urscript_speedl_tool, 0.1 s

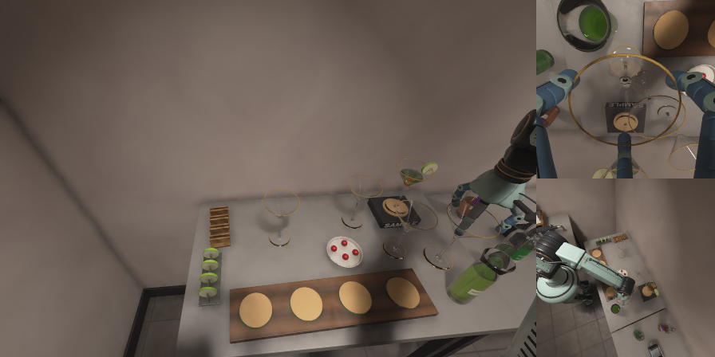R 511 485 392, 0 100 1, -90 0 43, 102, tips 0 -63 147, 50 27 146, -50 27 147. Base. Camera 751, 0 66 75, 100 0 0

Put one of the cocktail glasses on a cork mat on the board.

speedl(in_tool([0.167, 0.096, 0.002, 0.00, 0.00, 0.00]), a=5)
rq_move(99)
set_thumb([0.000, 0.000, 0.000])
set_index([0.011, -0.016, 0.009])
set_middle([0.000, 0.000, 0.000])
set_base([0.000, 0.000, 0.00])
